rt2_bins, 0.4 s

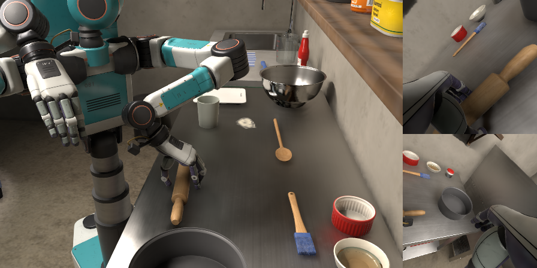R 447 -211 258, 0 0 -100, 100 0 0, 93, tips 15 -10 122, 21 103 119, 4 105 123, -13 105 119, -28 101 98. L 464 40 18, -4 4 -100, -70 -71 0, 63, tips 15 -9 122, 21 -87 123, 4 -86 123, -13 -86 120, -28 -90 104. Camera 1106 -374 565, -71 53 -47, 60 80 -2

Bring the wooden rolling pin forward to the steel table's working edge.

0 128 128 128 128 128 128 0 128 128 128 128 128 128 128 128 128 128 128 128 128 128 128 127 129 151 128 128 128 84 128 128 128 127 129 128 128 128 128 128 128 128 128 129 129
